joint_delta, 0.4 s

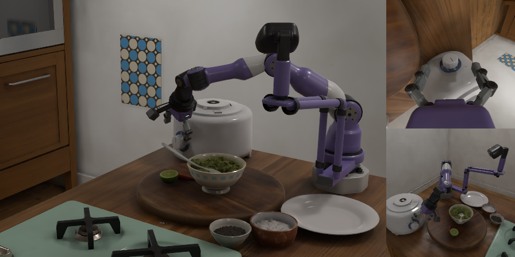R joints -37 51 58 52 52 99, 439 147 104, 38 -33 -86, 85 -26 47, 82. Camera -556 1587 662, 52 -80 -30, -84 -55 1

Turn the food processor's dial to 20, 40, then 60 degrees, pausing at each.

R537504567411441571472
